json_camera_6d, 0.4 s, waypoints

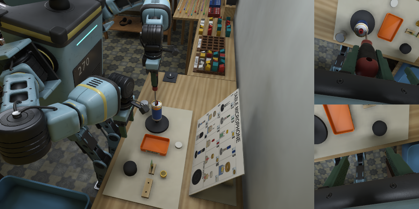R -115 86 815, 1 71 70, -22 69 -69, 74. L -10 -105 895, 3 71 70, -14 70 -70, 31. Base. Camera 889, -2 -70 -71
{"right": {"position": [-0.115, 0.086, 0.815], "rotation": [0.976, 0.143, -0.163, -0.216, 0.688, -0.692], "gripper": 0.074}, "left": {"position": [-0.010, -0.105, 0.895], "rotation": [0.990, 0.081, -0.119, -0.141, 0.700, -0.700], "gripper": 0.031}, "base": [0.000, 0.000, 0.000]}

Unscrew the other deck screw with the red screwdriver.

{"right": {"position": [-0.116, 0.086, 0.816], "rotation": [0.976, 0.144, -0.162, -0.216, 0.688, -0.693], "gripper": 0.074}, "left": {"position": [-0.011, -0.105, 0.895], "rotation": [0.513, 0.596, -0.618, -0.858, 0.376, -0.350], "gripper": 0.000}, "base": [0.000, 0.000, 0.000]}
